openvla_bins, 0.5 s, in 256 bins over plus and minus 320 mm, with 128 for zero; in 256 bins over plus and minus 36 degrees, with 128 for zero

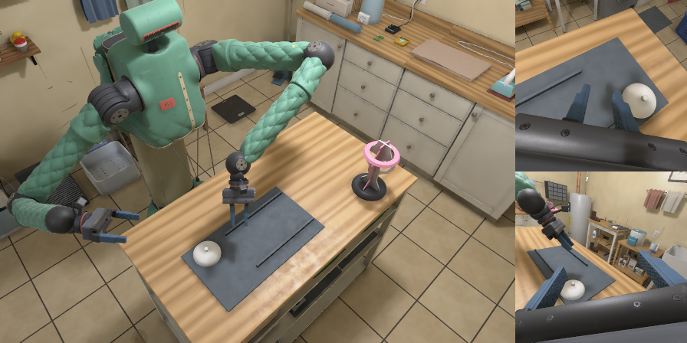R -392 172 1112, 99 12 2, -3 43 -90, 110. L -63 180 1281, 2 99 12, -100 2 3, 34. Base. Camera 2124, 1 -66 -75

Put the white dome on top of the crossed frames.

128 128 128 128 128 128 255 87 147 136 129 118 126 79 128 128 128
